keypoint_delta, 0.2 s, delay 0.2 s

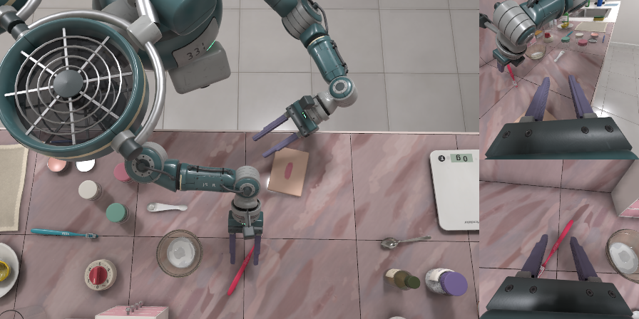R -3 954 -30, -3 67 -74, -100 0 4, 46. L 43 881 246, -80 39 -45, -49 0 87, 38. Camera 1012, -2 97 23, 100 2 0

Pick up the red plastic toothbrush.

R498534489501499501501499500 L500500500
